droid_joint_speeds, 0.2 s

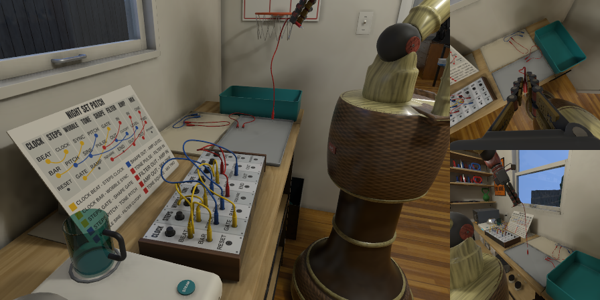R joints -12 -50 41 111 -29 64 -110, 369 -49 1295, 34 -37 -86, -74 -67 0, 8. Torso joints 285. Base. Camera 687 1012 1318, -7 -90 -42, -100 8 0

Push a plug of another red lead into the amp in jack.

[0.00, 0.00, 0.00, 0.00, 0.00, 0.00, 0.00, 1.00, 0.000, 0.000, 0.000, 0.00]
